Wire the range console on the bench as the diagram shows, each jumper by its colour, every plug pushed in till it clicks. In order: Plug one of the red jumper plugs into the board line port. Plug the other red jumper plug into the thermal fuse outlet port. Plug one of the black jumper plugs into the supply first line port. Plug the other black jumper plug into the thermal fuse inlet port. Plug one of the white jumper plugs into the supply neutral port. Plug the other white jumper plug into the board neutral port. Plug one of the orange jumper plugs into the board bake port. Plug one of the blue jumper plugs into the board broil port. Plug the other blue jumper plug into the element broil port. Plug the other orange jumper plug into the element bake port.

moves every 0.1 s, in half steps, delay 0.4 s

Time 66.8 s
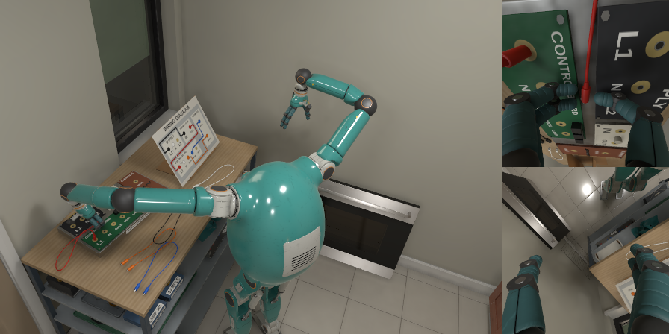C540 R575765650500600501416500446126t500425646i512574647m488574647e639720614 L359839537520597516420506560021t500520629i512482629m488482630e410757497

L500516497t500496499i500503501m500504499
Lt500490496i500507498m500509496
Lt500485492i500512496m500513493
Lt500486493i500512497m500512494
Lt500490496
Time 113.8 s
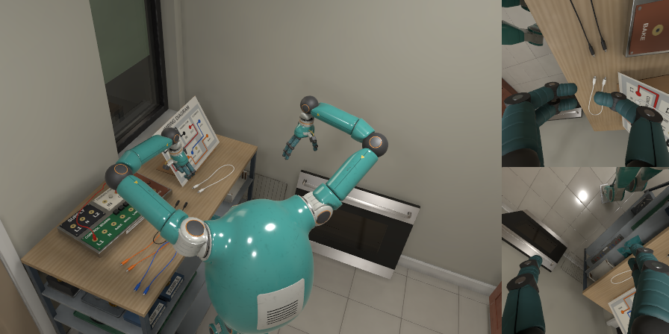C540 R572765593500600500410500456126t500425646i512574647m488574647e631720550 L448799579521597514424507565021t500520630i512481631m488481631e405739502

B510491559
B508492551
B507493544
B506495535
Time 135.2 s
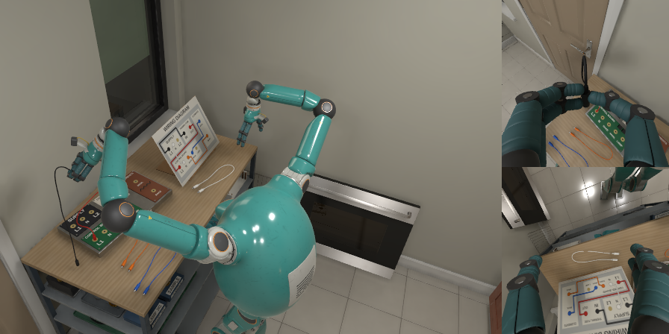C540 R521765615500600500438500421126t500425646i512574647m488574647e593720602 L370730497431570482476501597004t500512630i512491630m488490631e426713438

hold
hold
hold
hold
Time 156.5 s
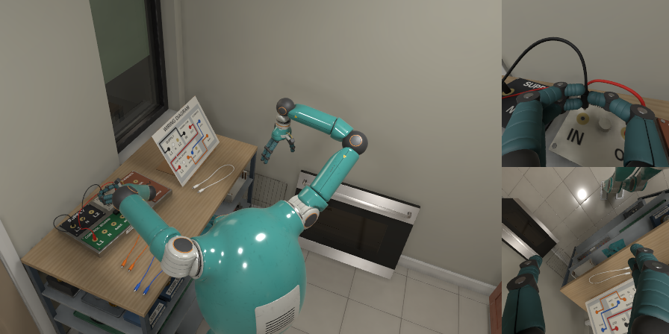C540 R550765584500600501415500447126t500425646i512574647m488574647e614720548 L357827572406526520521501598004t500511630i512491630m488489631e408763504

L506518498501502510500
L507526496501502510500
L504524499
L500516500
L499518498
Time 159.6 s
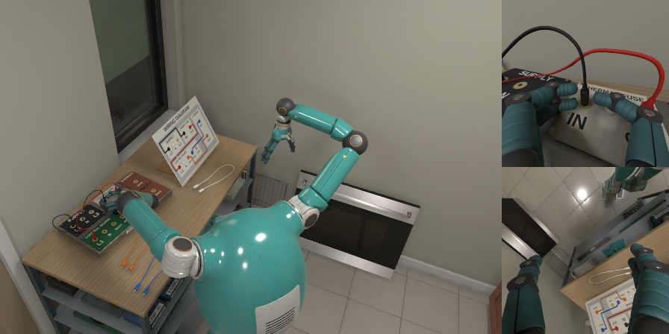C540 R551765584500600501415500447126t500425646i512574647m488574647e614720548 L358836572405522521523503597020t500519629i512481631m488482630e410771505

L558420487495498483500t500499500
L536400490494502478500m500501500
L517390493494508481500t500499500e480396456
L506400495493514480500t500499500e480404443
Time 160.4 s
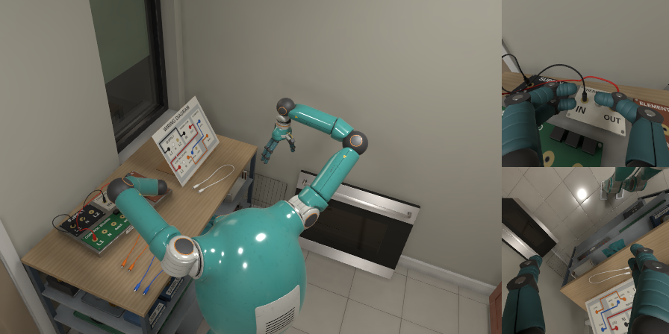C540 R550765584500600501415500447126t500425646i512574647m488574647e614720548 L372814568409535523526503596022t500520630i512481631m488481630e406747499

L526466490481532469500
L532472491478532472500
L535478491475534471500
L537482491473534473500
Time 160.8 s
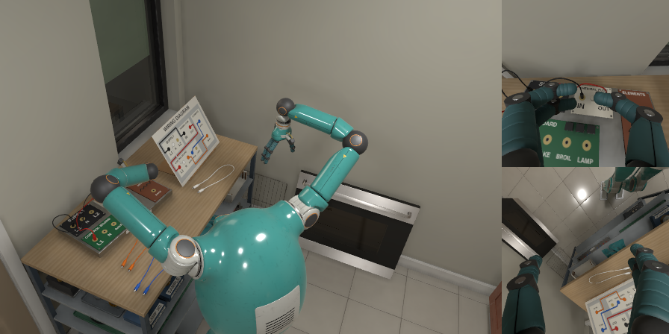C540 R550765584500600500415500447126t500425646i512574647m488574647e614720547 L376799567426557536546504589021t500520630i512481631m488481630e400732482

L540488488472532477500
L543490489470532478500
L547492490467532478500
L550496491467534481500
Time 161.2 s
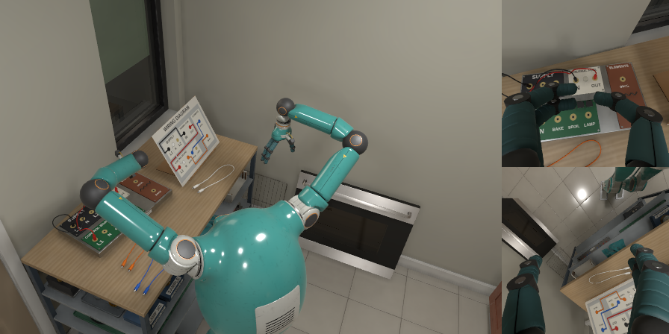C540 R550765584500600501415500447126t500425646i512574647m488574647e614720547 L383793565451577540567505574021t500520630i512481631m488481630e397727471

L552498489466534482500
L550502488466532485500
L549504489465532488500
L547508490462532490500
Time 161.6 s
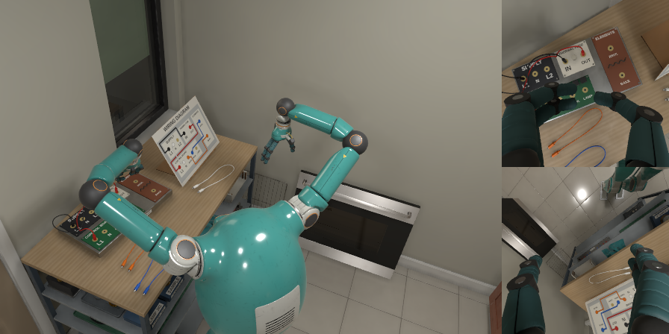C540 R550765584500600501415500447126t500425646i512574647m488574647e614720547 L393790563474592531584506554021t500520630i512481631m488481630e398726471

L546510492462532493500e534504560
L542516493463530495500
L533522495465528496500
L523530499470524499500
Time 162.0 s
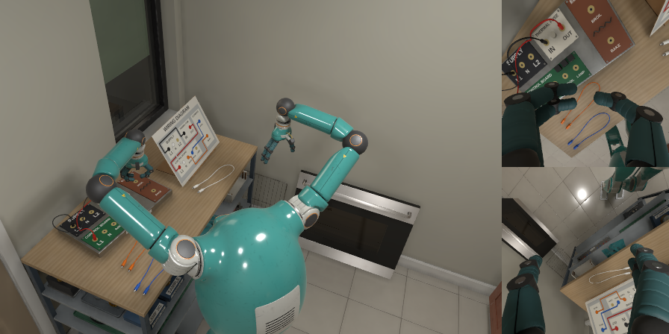C540 R550765584500600501415500447126t500425646i512574647m488574647e614720547 L405790560491599511595506530021t500520630i512481631m488481630e401727479

L513540499480518502500
L504534499490510501500
hold
L500504500
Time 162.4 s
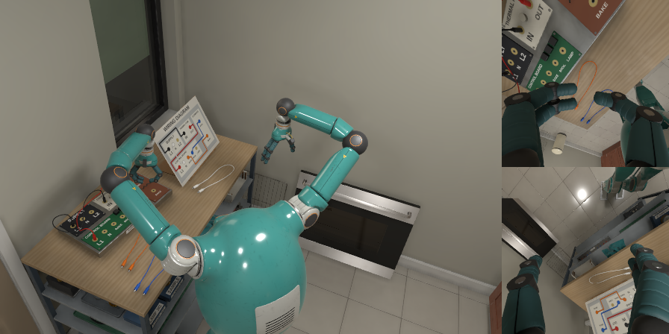C540 R551765584500600501415500447126t500425646i512574647m488574647e614720547 L414793557495599485600506505021t500520630i512481631m488481630e408730492

hold
hold
hold
hold
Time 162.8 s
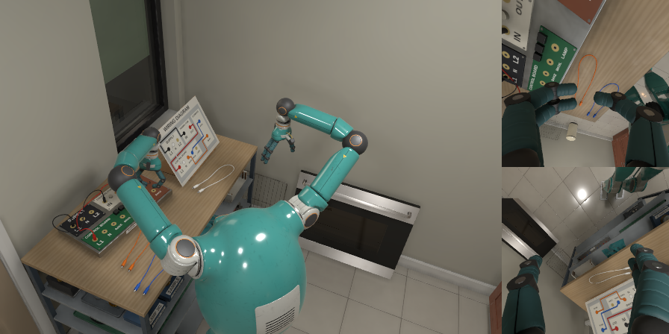C540 R550765584500600501415500447126t500425646i512574647m488574647e614720547 L415800557493597475600507496021t500520630i512481631m488481630e411734497

B501498502
B502494506
B503490511
B504487515
B506483519
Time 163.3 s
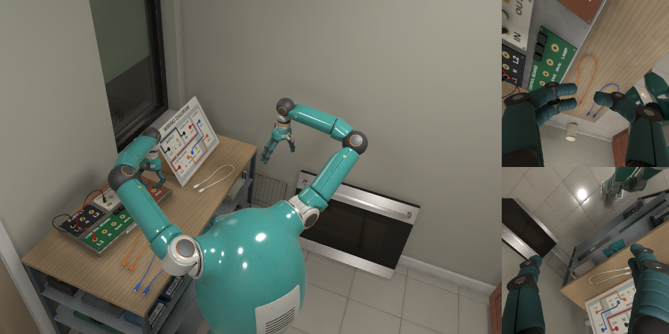C540 R550765584500600501415500447126t500425646i512574647m488574647e614720547 L416800557492597476600507496021t500520630i512481631m488481630e411734497

B507479523
B508476526
B509474530
B510471532
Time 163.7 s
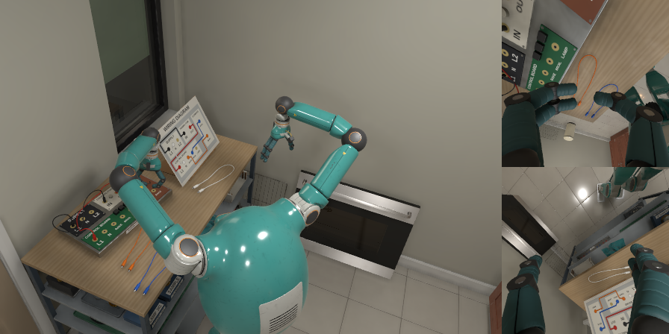C540 R550765588500600501417500444126t500425646i512574647m488574647e614720553 L416800557493597476600507499021t500520630i512481631m488481630e413734497

B511469535
B512467537
B513465540
B514464541
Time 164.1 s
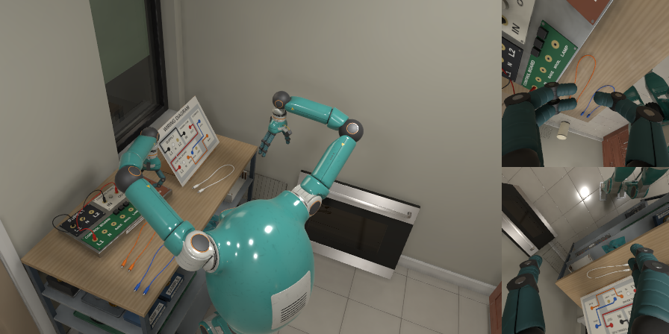C540 R547765599500600501422500438126t500425646i512574647m488574647e614720569 L416800557495597475600507507021t500520630i512481631m488481630e417734497

B514463542
B513462542
B513463542
B513463541
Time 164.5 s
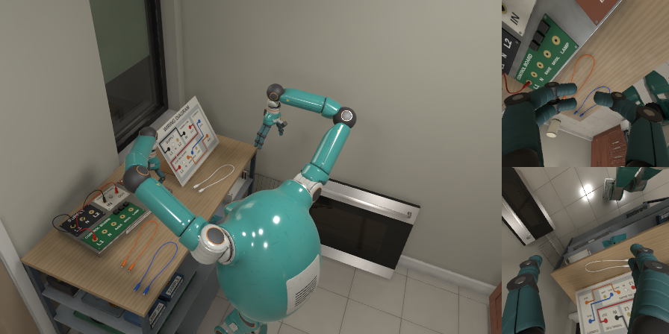C540 R541765613500600501429500430126t500425646i512574647m488574647e611720592 L415800557498597475598507518021t500520630i512481631m488481630e424734498

B513464540
B513465539
B512467537
B511469535
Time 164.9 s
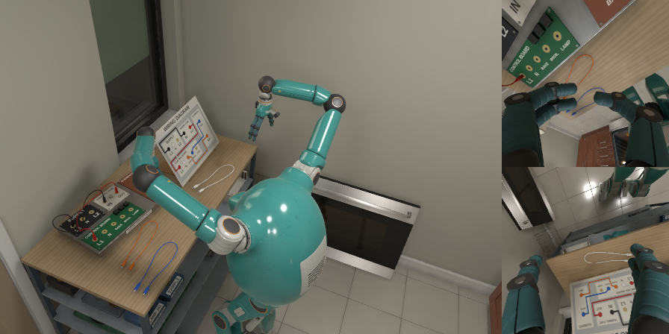C540 R533765629500600500439500421126t500425646i512574647m488574647e605720617 L415800557501597475595507531021t500520630i512481631m488481630e431734500

B510471533
B510473530
B508476526
B507480523
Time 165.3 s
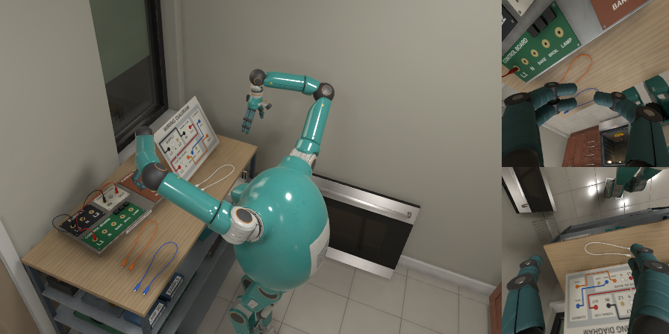C540 R523765643500600500449500414126t500425646i512574647m488574647e596720640 L415800558504597475591507542021t500520630i512481631m488481630e438734502

B506483519
B505487515
B503490511
B502494507
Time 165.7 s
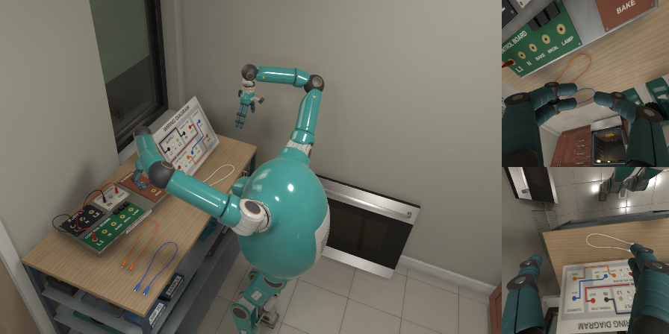C540 R514765653500600500457500410126t500425646i512574647m488574647e588720656 L415800558507597476586507550021t500520630i512481631m488481630e443734505

hold
hold
L500504500500502500500
L504520505500512500500
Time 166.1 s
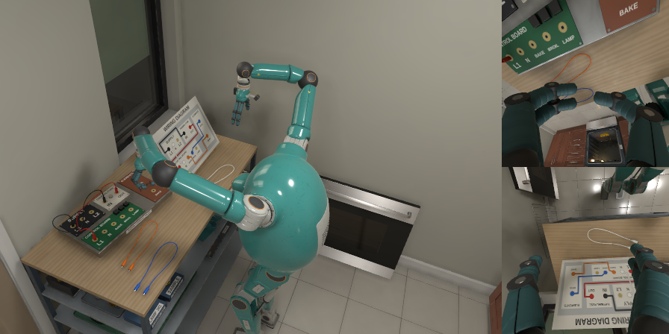C540 R509765658500600500461500408126t500425646i512574647m488574647e583720665 L415800558508597476584507554021t500520630i512481631m488481630e445734506

L509538513500526500500
L518544524500538500500
L528540534500544500500
L535534546500546500500
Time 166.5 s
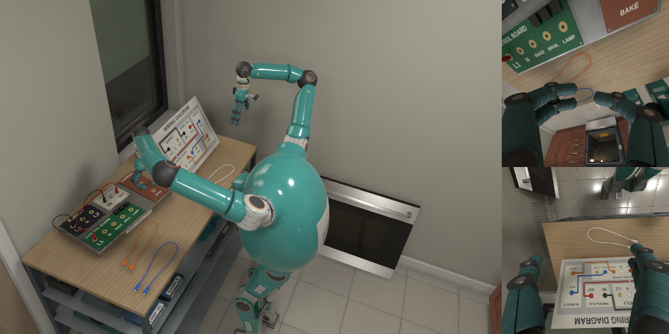C540 R509765658499600500462500408126t500425646i512574647m488574647e582720665 L415800558508597476584507554021t500520630i512481631m488481630e445734507

L542532557500546500500
L550532566500546500500
L556530573500546500500
L561530579500548500500e520510565
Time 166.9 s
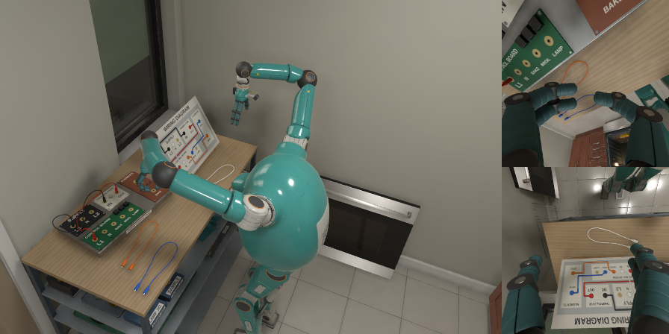C540 R509765658499600500462500408126t500425646i512574647m488574647e582720666 L418809563501597475595507531021t500520630i512481631m488481630e445737509

L563530583500546500500e525512571
L564530585500546500500e529518573
L565532586500546500500
L564532585501546502500
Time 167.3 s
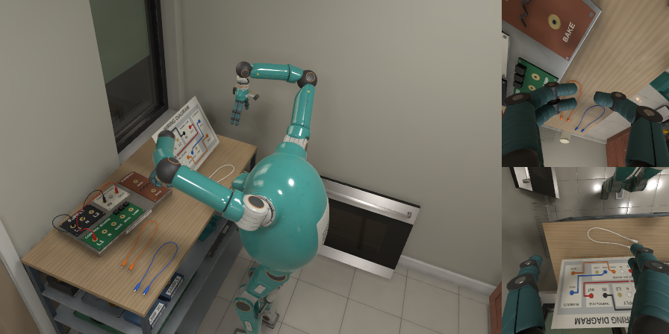C540 R509765658499600500462500408126t500425646i512574647m488574647e582720666 L429815577493597476600507496021t500520630i512481631m488481630e446740520

L560538580503546500500
L550544566502544499500
L538550549500540500500
L521552530501528502500
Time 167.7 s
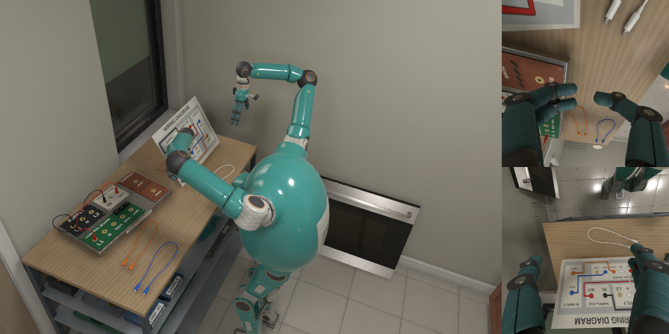C540 R509765658499600500462500408126t500425646i512574647m488574647e582720665 L443822596485597479592506461021t500520630i512481631m488481630e453744536

L509552513500516500500
L503532503500508500500
L500510500
hold
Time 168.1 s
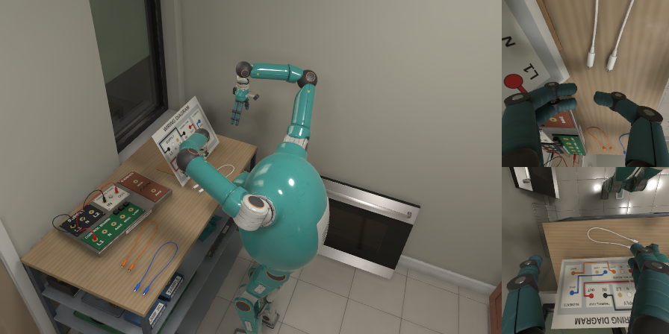C540 R509765658499600500462500408126t500425646i512574647m488574647e582720665 L454832610479597486574506433021t500520630i512481631m488481630e460751548

hold
L511520509502494499500
L519538515502488499500
L516542512
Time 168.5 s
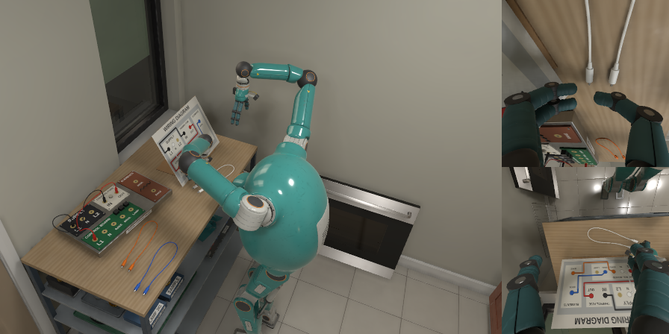C540 R509765658499600500462500408126t500425646i512574647m488574647e582720665 L455839612478597488568507427021t500520630i512481631m488481630e461756550

L507534508500496500500
L498524507
L492514509
L492518509
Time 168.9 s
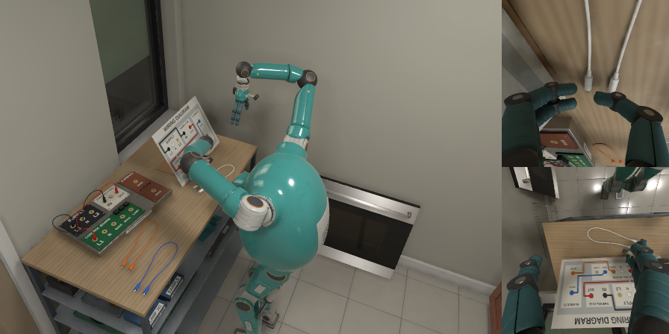C540 R509765658499600500462500408126t500425646i512574647m488574647e582720665 L457843614479597488571507430021t500520630i512481631m488481630e462759552

L494520508
L495518504
Lt500503502
hold
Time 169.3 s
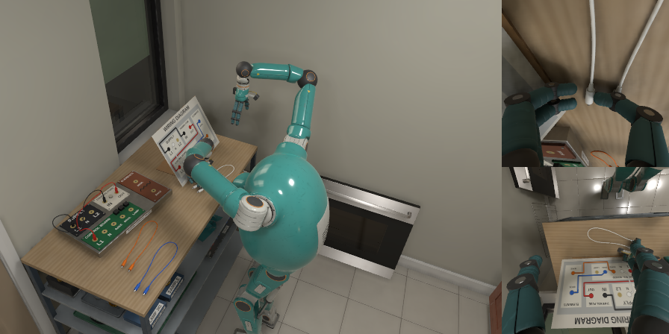C540 R509765658499600500462500408126t500425646i512574647m488574647e582719665 L457847616479597487573506432020t500519629i512481631m488481630e465763554

hold
Lt500497501i500503501m500504500
Lt500496501m500505500
Li500504501m500505500
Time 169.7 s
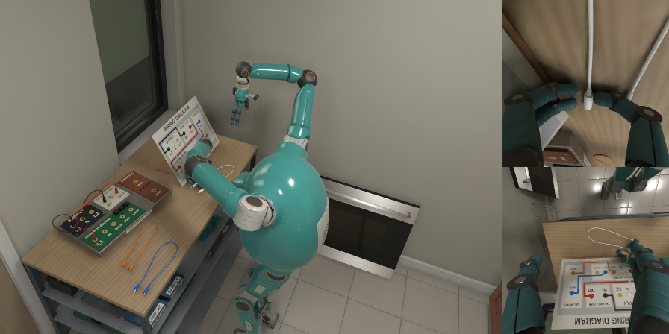C540 R509765658500600500462500408126t500425646i512574647m488574647e582720665 L456849617480597487573506432020t500519629i512482629m488481630e465765555

Lt500497500i500504501m500505500
Lm500505500
Lt500498500i500504501m500505500
Lt500500501m500501500
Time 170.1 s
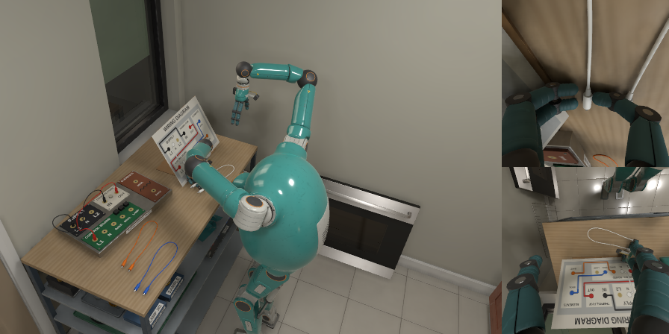C540 R509765658499600500462500408126t500425646i512574647m488574647e582720665 L456849617479597487573507432016t500517629i512483629m488484630e465765555

Lt500502501i500503502m500499500
Li500503502
Li500503502
Li500504502
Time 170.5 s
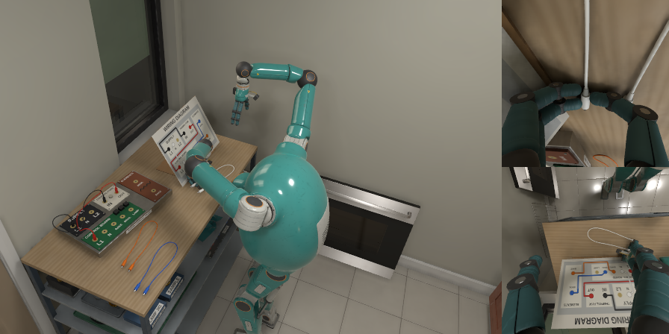C540 R509765658499600500462500408126t500425646i512574647m488574647e582720665 L456849617479597487573507432009t500514629i512487629m488489631e465765555

hold
Lt500499500i500499501m500501500
Lt500492496i500503498m500506497
Lt500486492i500508496m500511494
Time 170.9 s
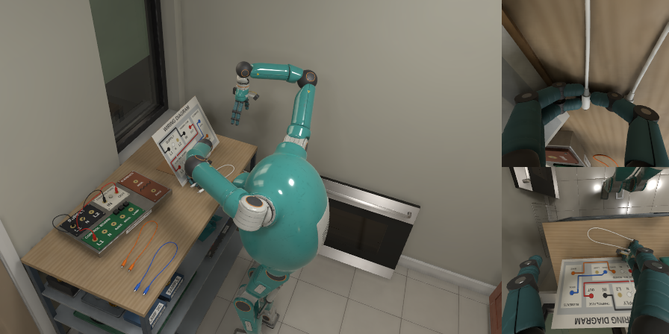C540 R509765658499600500462500408126t500425646i512574647m488574647e582720665 L456849617479597488573507432008t500515629i512491629m488488631e465765555

Lt500482489i500513493m500515491
hold
Lt500483489
Li500513493m500516491
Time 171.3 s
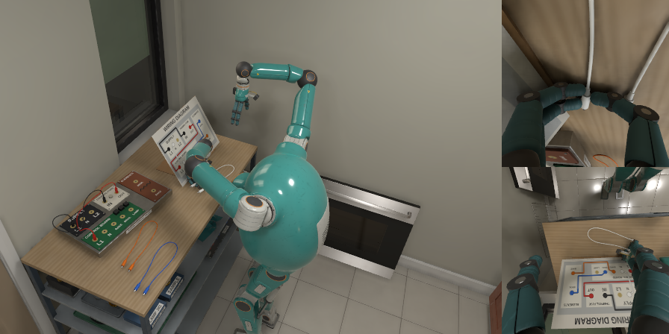C540 R509765658499600500462500408126t500425646i512574647m488574647e582720665 L456849617479597488573507432006t500514629i512492629m488489631e465765555

hold
hold
L496466498500498500500
L492430497500492500500
L480422496506474498500t500484489i500513493m500515491
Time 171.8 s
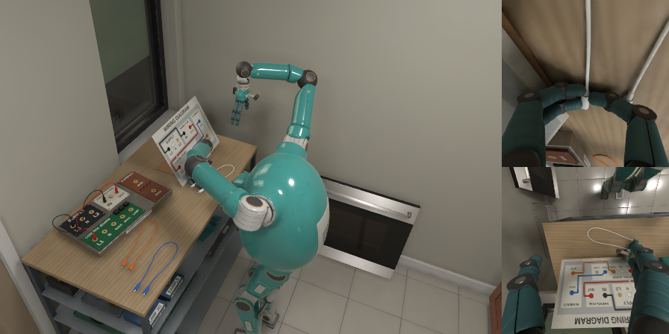C540 R509765658499600500462500408126t500425646i512574647m488574647e582720665 L456849617479597487573507432004t500512629i512493629m488489631e465765555

L478438493509460492500t500487492i500510495m500513493
L471450491513454491500
L468456491515452492500
L468462488515452492500
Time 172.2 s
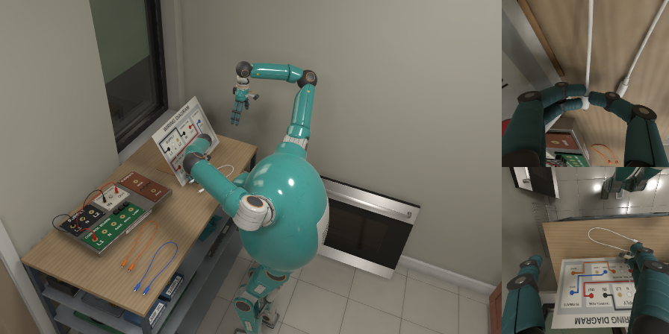C540 R509765658499600500462500408126t500425646i512574647m488574647e582720665 L455840617480597487576507436004t500512629i512493629m488489631e464760554

L468466488516452494500
L465470488517452495500e475476463
L464472486516454497500
L461476486517454498500
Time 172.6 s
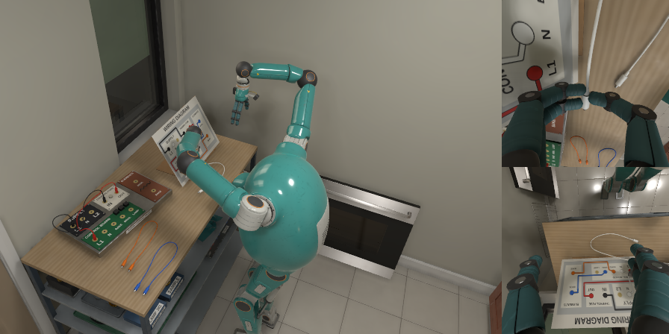C540 R509765658499600500462500408126t500425646i512574647m488574647e582720665 L448829615489599491594507467004t500512629i512493630m488490631e459754548

L464478486518452500500
L463478485517452501500
L460478485517454504500
L459482483517454507500
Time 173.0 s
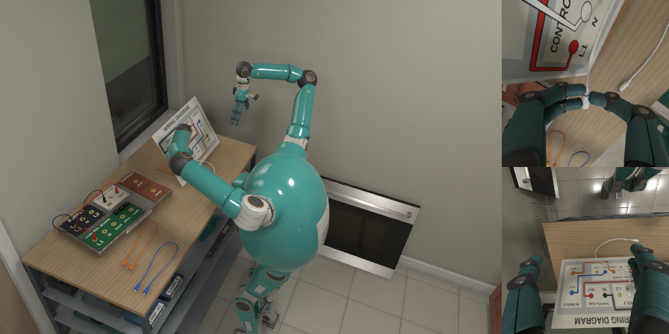C540 R509765658499600500462500408126t500425646i512574647m488574647e582720665 L441822612494600501600506503004t500512629i512493630m488490631e454750540

L459484483517454507500
L460484482518454508500
L457486482516454510500
L456486480513454512500
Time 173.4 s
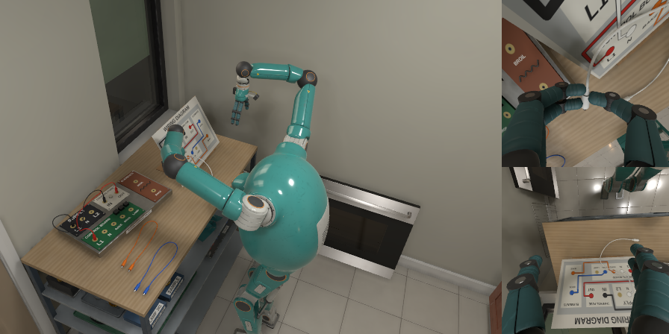C540 R509765658499600500462500408126t500425646i512574647m488574647e582720665 L432818609490599511592505539004t500512629i512493630m488490631e450746531

L455488479513452515500
L453490477515452517500e505474488
L452490476513454518500e505476493
L449490475512454519500e506482498
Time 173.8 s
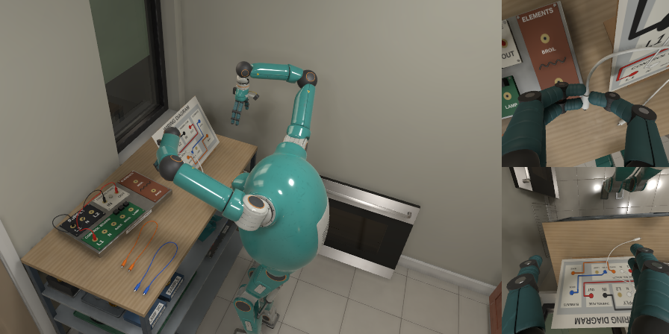C540 R509765658499600500462500408126t500425646i512574647m488574647e582720665 L422814605478596518572504569004t500512629i512493630m488490631e447741524

L448494471509456519500e505490506
L445490471508456522500e508490509
L441496466507456523500e508498515
L437498462505456524500
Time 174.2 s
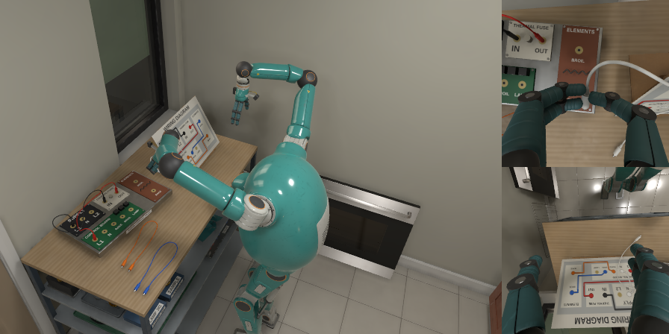C540 R509765658499600500462500408126t500425646i512574647m488574647e582720665 L411812600460590515543504590004t500512629i512493630m488490631e448736521

L429496456504460529500
L421504447501468531500
L413504438501478534500
L410506430499488535500
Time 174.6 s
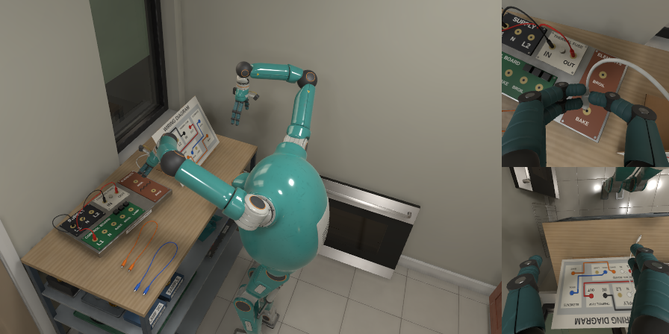C540 R509765658499600500462500408126t500425646i512574647m488574647e582720665 L398810593442581504510503599004t500512629i512493630m488490631e449735523

L407512424498496534500
L410516422498500531500t500485491i500511494m500513492
L410518419498500531500t500486491e474540459
L412522421498500528500e474550459
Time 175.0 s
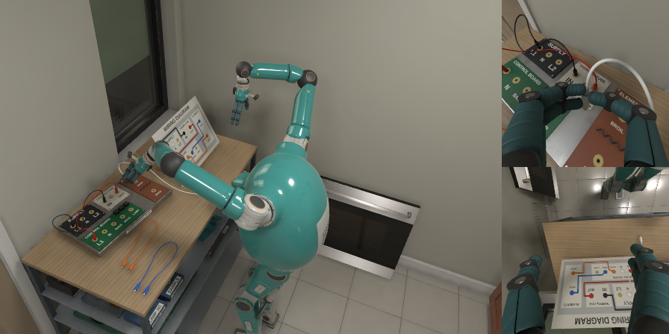C540 R509765658499600500462500408126t500425646i512574647m488574647e582720665 L380810580425565490488501599004t500512629i512493630m488490631e449738524

L414530421497500527500t500485490
L421534425497500527500t500484489i500513493m500515491
L430544429499500523500t500482488i500514492m500516490
L450550449500502516500t500481487i500515491m500517490
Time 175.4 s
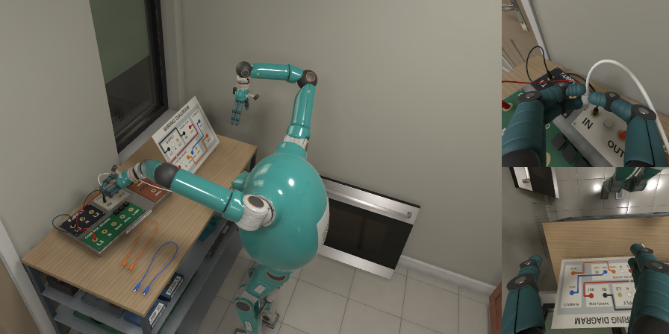C540 R509765658499600500462500408126t500425646i512574647m488574647e582720665 L360814562412545489487500599004t500512630i512493630m488490631e444744516

L471548470m500517489
L487530488500500503500t500482488i500514492m500516490
Lt500486490i500511494m500514492
hold
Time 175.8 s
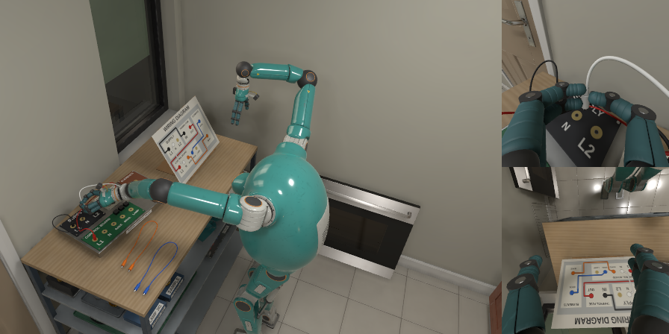C540 R509765658499600500462500408126t500425646i512574647m488574647e582720666 L343822546405529488487499599004t500512630i512493630m488489632e440758511

hold
hold
hold
L506512500498500504500
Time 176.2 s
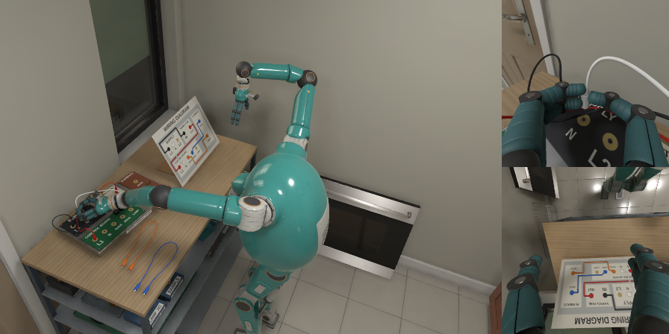C540 R509765658499600500462500408126t500425646i512574647m488574647e582720666 L340827544404527488488499599004t500512630i512493631m488489632e440765510

L511522501498500507500
L508526501500500506500
L503518500
L500518500
L498514501
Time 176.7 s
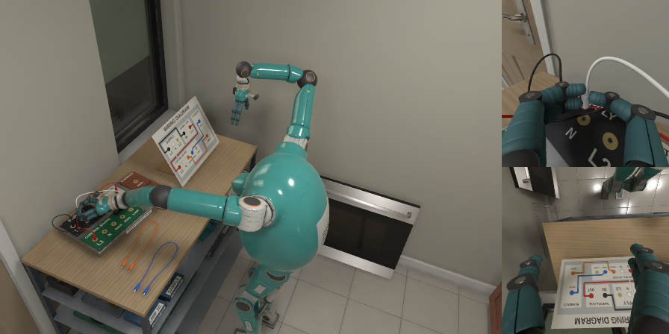C540 R509765658499600500462500408126t500425646i512574647m488574647e582720665 L341828544404526488488499599004t500512630i512493631m488489632e440766511

L501516502
L503518500500500497500t500485490i500512493
L506522500t500483488i500514491m500516490
L506526500499502496500t500482486i500515490m500517489
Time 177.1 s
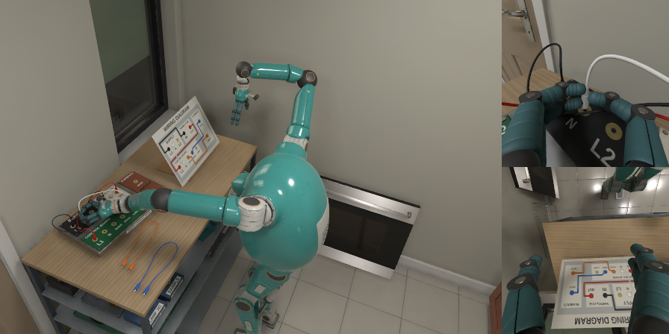C540 R509765658499600500462500408126t500425646i512574647m488574647e582720666 L342832544403523488488499599004t500512630i512493631m488489632e440770512

L508530501t500481485m500518488
L508534501500500494500t500481486
L508538501499500493500i500515491m500518489
L506538500
